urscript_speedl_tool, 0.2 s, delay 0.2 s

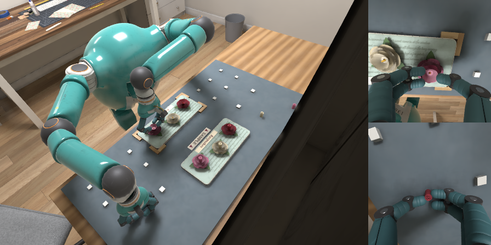R -182 695 223, 0 100 1, 79 -1 62, 7, tips 0 -14 130, 12 10 131, -12 10 131. L -167 665 539, -2 100 -2, -63 -3 -77, 18, tips 0 20 129, 12 -15 130, -12 -15 130. Base. Camera 715, -6 77 64, 100 7 0

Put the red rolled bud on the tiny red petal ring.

speedl(in_tool([0.000, 0.000, 0.000, 0.00, 0.00, 0.00]), a=5) # right
rq_move(250) # right
set_thumb([0.000, 0.017, -0.003]) # right
set_index([0.000, -0.018, -0.003]) # right
set_middle([0.000, 0.014, -0.005]) # right
speedl(in_tool([0.000, 0.000, 0.000, 0.00, 0.00, 0.00]), a=5) # left
rq_move(222) # left
set_thumb([0.000, 0.000, 0.000]) # left
set_index([0.000, 0.000, 0.000]) # left
set_middle([0.000, 0.000, 0.000]) # left
set_base([0.000, 0.000, 0.00])
